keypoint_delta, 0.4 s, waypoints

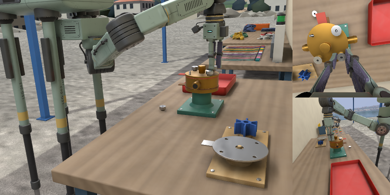R 242 182 1007, 0 100 0, 57 0 82, 23. Base. Camera 350, -1 29 96, 100 5 0

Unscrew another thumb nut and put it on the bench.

R500496500531500497469499503 B500500500
